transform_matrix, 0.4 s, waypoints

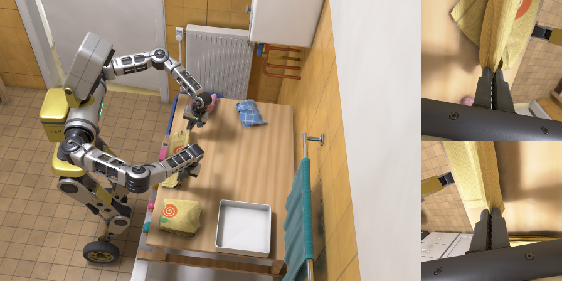R 448 -169 900, -31 3 -95, 95 -9 -31, 3. L 479 129 900, -31 3 -95, -95 10 31, 4. Base. Camera 529 -1216 2484, 3 62 -78, 100 1 4
right matrix: 0.099 0.945 -0.311 0.448 0.995 -0.095 0.027 -0.169 -0.004 -0.312 -0.950 0.900; gripper: 0.003
left matrix: -0.103 -0.946 -0.306 0.479 -0.995 0.097 0.033 0.129 -0.002 0.308 -0.951 0.900; gripper: 0.004
base: 0.000 0.000 0.000

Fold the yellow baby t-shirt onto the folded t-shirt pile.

right matrix: 0.099 0.949 -0.300 0.474 0.995 -0.095 0.028 -0.171 -0.002 -0.301 -0.954 0.874; gripper: 0.002
left matrix: -0.102 -0.949 -0.298 0.505 -0.995 0.097 0.034 0.128 -0.003 0.300 -0.954 0.875; gripper: 0.002
